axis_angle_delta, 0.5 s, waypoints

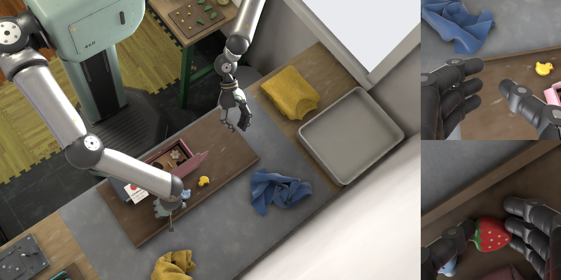R 638 -98 26, -1 0 -100, -46 -89 1, 30, tips 0 -25 144, 23 22 145, 0 22 146, -23 26 146. L 560 253 212, 69 -19 -69, -26 -97 0, 16, tips 0 18 145, 23 -16 147, 0 -16 146, -23 -17 147. Base. Camera 837 -249 1484, -21 29 -93, 60 79 11

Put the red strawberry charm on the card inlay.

right position: -0.3 0.0 6.4; rotation: -0.41 0.43 0.80 0.6; gripper: 1.4; thumb: 0.0 0.6 -0.1; index: 0.0 -0.1 0.0; middle: 0.0 -0.3 0.0; ring: 0.0 -0.8 -0.1
left position: 0.0 0.0 0.0; gripper: 1.6; thumb: 0.0 0.0 0.0; index: 0.0 0.0 0.0; middle: 0.0 0.0 0.0; ring: 0.0 -0.1 -0.1
base: 0.0 0.0 0.0
